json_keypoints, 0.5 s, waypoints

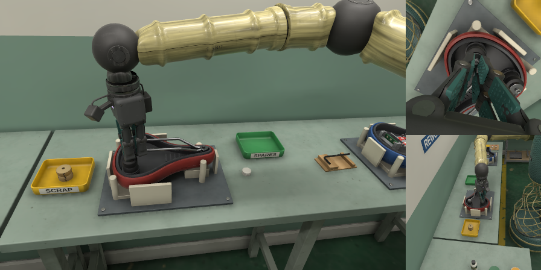R 612 364 123, 1 -4 -100, 98 20 0, 9. Camera 87 383 511, 78 -27 -56, -30 -95 5
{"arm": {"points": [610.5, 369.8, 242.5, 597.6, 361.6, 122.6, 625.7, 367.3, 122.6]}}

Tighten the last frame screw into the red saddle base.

{"arm": {"points": [606.3, 369.9, 242.3, 592.8, 373.2, 122.7, 606.6, 358.7, 122.5]}}
